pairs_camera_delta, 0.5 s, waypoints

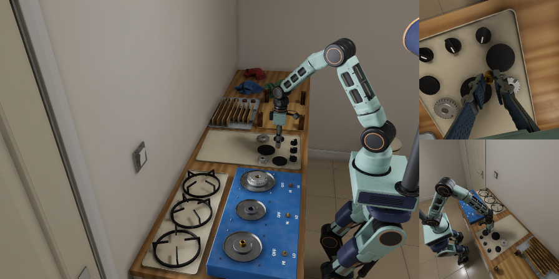R 351 12 1759, 5 85 52, -26 51 -82, 19. Base. Camera 1886, -5 -86 -51

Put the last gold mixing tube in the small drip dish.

position x=-76 y=+64 z=-174 rotation rx=-0.3 ry=+0.0 rz=+0.0 grip=-19 | base forward=+0 left=+0 turn_left=+0.0
